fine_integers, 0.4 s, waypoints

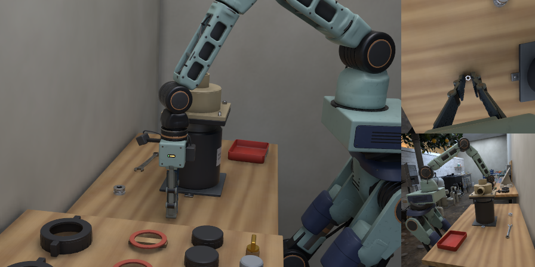R 519 160 21, 0 -1 -100, -9 -100 1, 20. Camera 507 1360 571, -4 -96 -28, -100 3 4
51915,15977,2096,31328,-1454,-24,1972

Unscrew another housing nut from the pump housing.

51920,15952,2812,31324,-1584,-11,2045
